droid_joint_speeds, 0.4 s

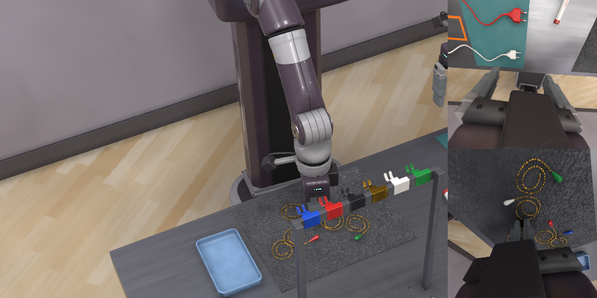R joints -3 73 11 58 1 38 -74, 572 -162 21, 1 1 -100, 97 -23 1, 8. L joints 1 38 20 89 0 34 -1, 492 197 161, 0 0 -100, 0 -100 0, 94. Torso joints 789. Base. Camera 1588 -537 1128, -75 15 -65, 27 96 -10

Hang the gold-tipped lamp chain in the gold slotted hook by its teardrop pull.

[-0.01, -0.68, 0.29, 0.63, -0.02, -0.69, 0.43, 0.93, 0.00, 0.00, 0.00, 0.00, 0.00, 0.00, 0.00, 0.00, 0.000, 0.000, 0.000, 0.000]
